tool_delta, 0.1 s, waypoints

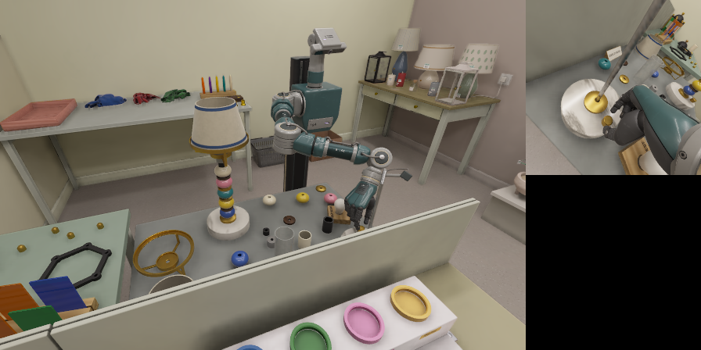R 324 589 650, 10 98 -15, -80 -1 -60, 17, tips 15 24 124, 15 69 126, 6 44 74, -10 40 66, -22 39 60. Base. Camera 659, -1 52 86, 100 1 0

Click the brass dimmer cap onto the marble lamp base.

R500493499501499500501t500500500i500500500m500499500r500500499l500500500 B500500500
